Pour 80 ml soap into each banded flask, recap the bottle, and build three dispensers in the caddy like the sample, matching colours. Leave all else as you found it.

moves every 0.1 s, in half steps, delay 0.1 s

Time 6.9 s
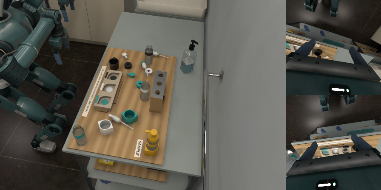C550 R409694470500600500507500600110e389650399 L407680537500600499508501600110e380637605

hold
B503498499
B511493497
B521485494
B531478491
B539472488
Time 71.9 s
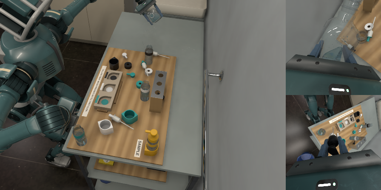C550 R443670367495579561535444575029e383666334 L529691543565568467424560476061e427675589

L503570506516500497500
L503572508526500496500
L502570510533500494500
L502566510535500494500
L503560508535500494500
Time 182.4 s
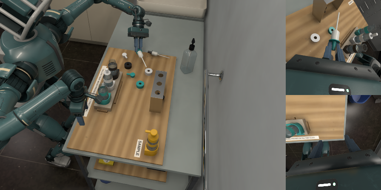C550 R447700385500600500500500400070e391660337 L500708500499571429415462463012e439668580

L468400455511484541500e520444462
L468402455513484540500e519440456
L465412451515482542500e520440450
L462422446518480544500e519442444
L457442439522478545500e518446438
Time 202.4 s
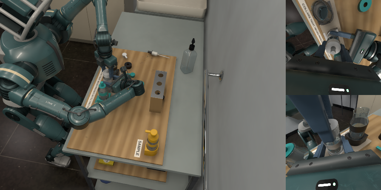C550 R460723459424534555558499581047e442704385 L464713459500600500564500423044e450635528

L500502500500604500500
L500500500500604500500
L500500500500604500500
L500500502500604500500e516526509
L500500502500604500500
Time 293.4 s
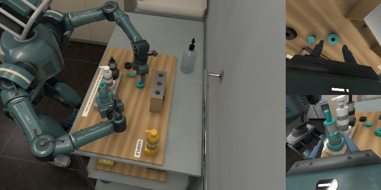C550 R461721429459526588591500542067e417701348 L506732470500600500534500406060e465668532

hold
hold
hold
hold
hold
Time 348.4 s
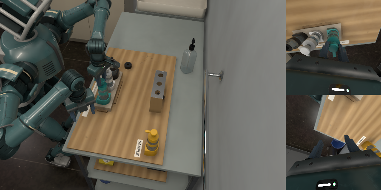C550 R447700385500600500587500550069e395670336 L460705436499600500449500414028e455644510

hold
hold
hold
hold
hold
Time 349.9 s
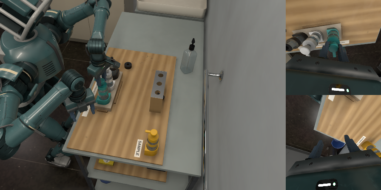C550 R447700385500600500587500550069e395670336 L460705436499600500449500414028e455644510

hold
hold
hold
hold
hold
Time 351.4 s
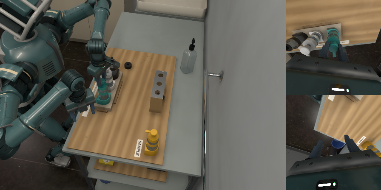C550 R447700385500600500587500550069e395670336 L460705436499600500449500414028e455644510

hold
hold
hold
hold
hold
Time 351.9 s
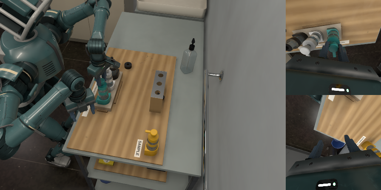C550 R447700385500600500587500550069e395670336 L460705436499600500449500414028e455644510

hold
hold
hold
hold
hold
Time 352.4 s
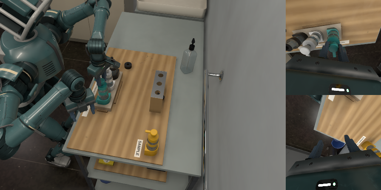C550 R447700385500600500587500550069e395670336 L460705436499600500449500414028e455644510

hold
hold
hold
hold
hold
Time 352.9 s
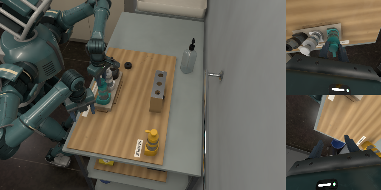C550 R447700385500600500587500550069e395670336 L460705436499600500449500414028e455644510

hold
hold
hold
hold
hold
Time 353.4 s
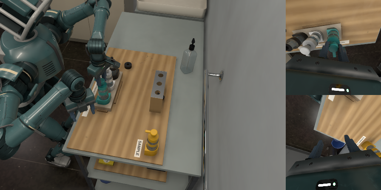C550 R447700385500600500587500550069e395670336 L460705436499600500449500414028e455644510

hold
hold
hold
hold
hold
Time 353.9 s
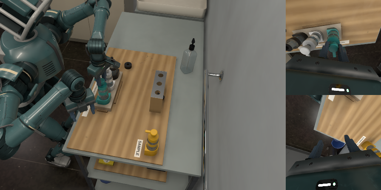C550 R447700385500600500587500550069e395670336 L460705436499600500449500414028e455644510

hold
hold
L500504500
L500510500500500500517
hold
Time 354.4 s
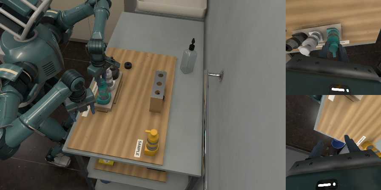C550 R447700385500600500587500550069e395670336 L460706436499600500449500414032e456644510

hold
hold
L500496500
L500482500
L501464504500500500515
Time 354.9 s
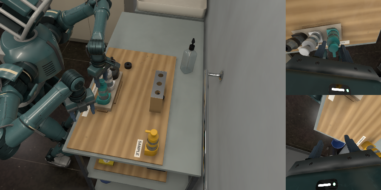C550 R447700385500600500587500550069e395670336 L460705436499600500449500414045e455644510

L507450517500496500500
L514448536500492500500
L526466567500486500500
L534488591500478500500
L539498605502476500500
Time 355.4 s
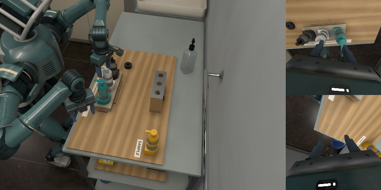C550 R447700385500600500587500550069e395670336 L466695450499600500459499409060e454640523

L539500605502476500500e490502593
L538502603500476500500e485504590
L540506603500476500500
L537518597500476500500
L534534589502478500500
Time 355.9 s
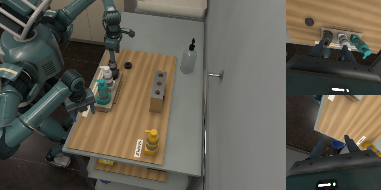C550 R447700385500600500587500550069e395670336 L476697478499600499480499402060e451643548

L530552580502480500500
L529568572502482500500
L528580566500482500500
L525586563500482500500e491538544
L525590561500482500500e491538540
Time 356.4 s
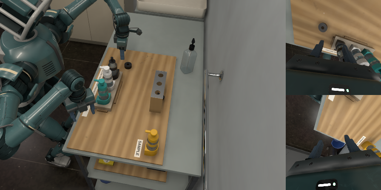C550 R447700385500600500587500550069e395670336 L483716497499600500498500400060e448654563

L525586559500484500500e492538534
L519572549502488500500
L514550534502490498500
L507526517
hold
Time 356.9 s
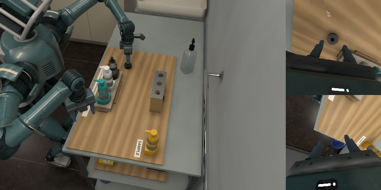C550 R447700385500600500587500550069e395670336 L487733508500600500508500400060e447661569

hold
hold
hold
hold
hold
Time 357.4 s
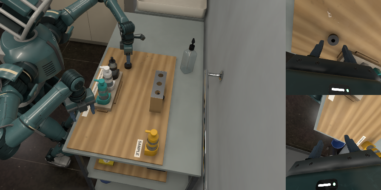C550 R447700385500600500587500550069e395670336 L487733508500600500508500400060e447661569

hold
hold
hold
hold
hold
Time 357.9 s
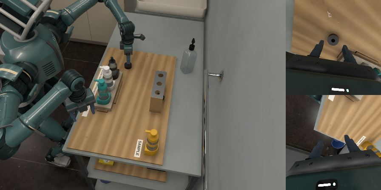C550 R447700385500600500587500550069e395670336 L487733508500600500508500400060e447661569

hold
hold
hold
L500512500
L498526500
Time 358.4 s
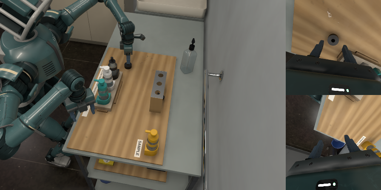C550 R447700385500600500587500550069e395670336 L487734508500600500508500400060e447662569

L498540500
L498550500
L498548500
L500536500
L500524500
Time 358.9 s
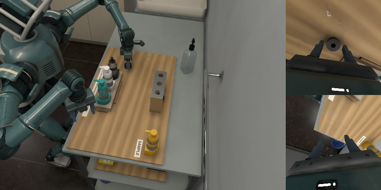C550 R447700385500600500587500550069e395670336 L487745508500600500508500400060e449666569

L500516500
hold
hold
L502500500500500500460
L500500500500500500460
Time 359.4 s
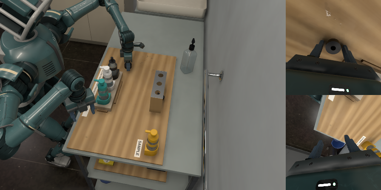C550 R447700385500600500587500550069e395670336 L487747508500600500508500400057e450667568

L500500500500500500460
L500500500500500500460
L500500500500500500490
L500500500500500500490
L500496500500500500490
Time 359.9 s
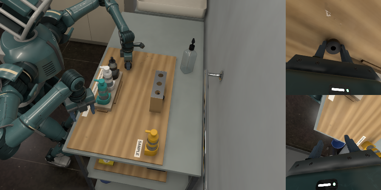C550 R447700385500600500587500550069e395670336 L487747508500600500508500400044e450667568

L500484500
L500466500
L497440496
L493418493e486464502
L487402486e486458498
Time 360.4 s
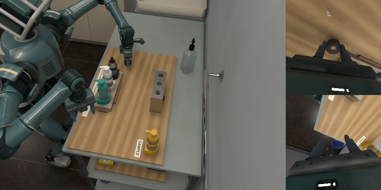C550 R447700385500600500587500550069e395670336 L486735508500600500508500400044e447662569

L484398480500500500500e487458494
L484394478e488458490
L484392478e487456486
L484394476e489458484
L481404473e492460479
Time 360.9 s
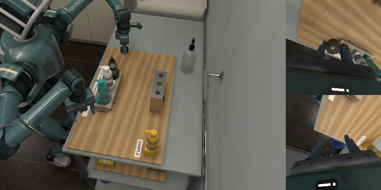C550 R447700385500600500587500550069e395670336 L482706502500600500508500400044e444651566

L468430457e499462470
L455462439e504466463
L449498428e513474457
L448524424e516482454
L459532442
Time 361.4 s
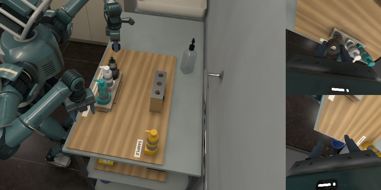C550 R447700385500600500587500550069e395670336 L471698486500600500508500400044e446642556

L475524462
L489514482
hold
hold
hold
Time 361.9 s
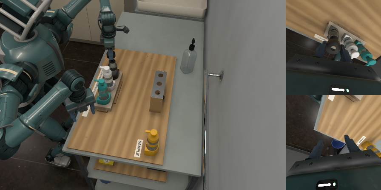C550 R447700385500600500587500550069e395670336 L467702481500600500508500400044e447642553

hold
hold
hold
hold
hold
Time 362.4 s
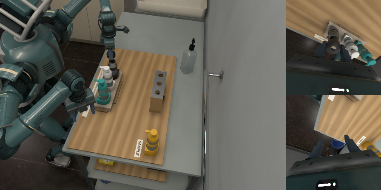C550 R447700385500600500587500550069e395670336 L467702481500600500508500400044e447642553

hold
hold
hold
hold
hold
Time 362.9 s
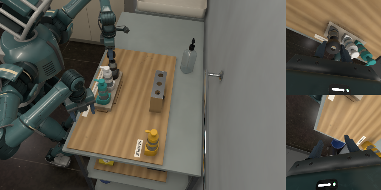C550 R447700385500600500587500550069e395670336 L467702481500600500508500400044e447642553

hold
hold
hold
hold
hold
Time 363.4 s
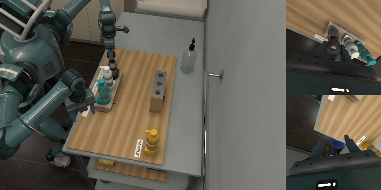C550 R447700385500600500587500550069e395670336 L467702481500600500508500400044e447642553

hold
hold
hold
hold
hold
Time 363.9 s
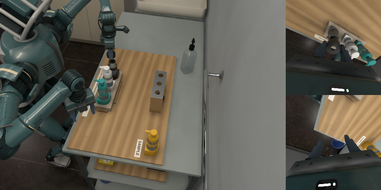C550 R447700385500600500587500550069e395670336 L467702481500600500508500400044e447642553

hold
hold
hold
hold
hold
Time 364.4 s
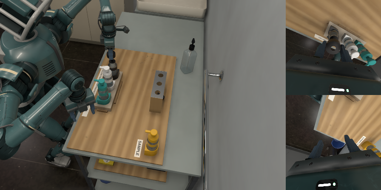C550 R447700385500600500587500550069e395670336 L467702481500600500508500400044e447642553

hold
hold
hold
hold
hold
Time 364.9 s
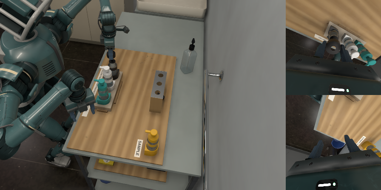C550 R447700385500600500587500550069e395670336 L467702481500600500508500400044e447642553

hold
hold
hold
hold
hold
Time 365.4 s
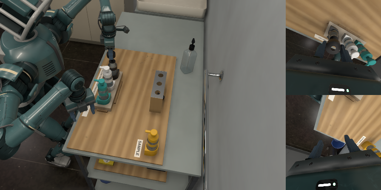C550 R447700385500600500587500550069e395670336 L467702481500600500508500400044e447642553

hold
hold
hold
hold
hold
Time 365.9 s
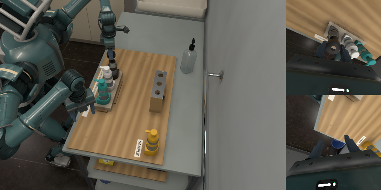C550 R447700385500600500587500550069e395670336 L467702481500600500508500400044e447642553

hold
hold
hold
hold
hold
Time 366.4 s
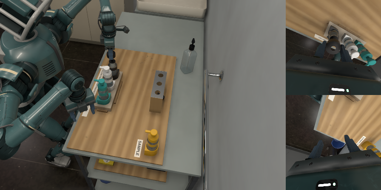C550 R447700385500600500587500550069e395670336 L467702481500600500508500400044e447642553

hold
hold
hold
hold
hold
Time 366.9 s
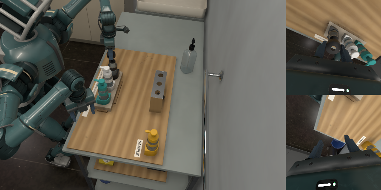C550 R447700385500600500587500550069e395670336 L467702481500600500508500400044e447642553

hold
hold
hold
hold
hold
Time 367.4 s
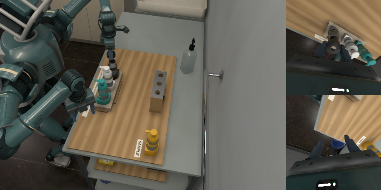C550 R447700385500600500587500550069e395670336 L467702481500600500508500400044e447642553

hold
hold
hold
hold
hold
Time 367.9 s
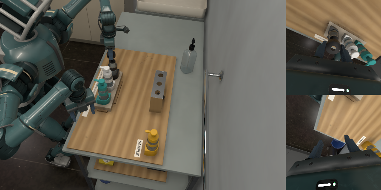C550 R447700385500600500587500550069e395670336 L467702481500600500508500400044e447642553

hold
hold
hold
hold
hold
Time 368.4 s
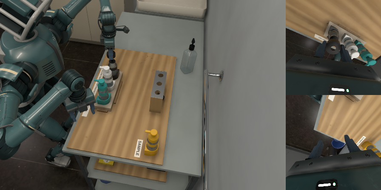C550 R447700385500600500587500550069e395670336 L467702481500600500508500400044e447642553

hold
hold
hold
hold
hold
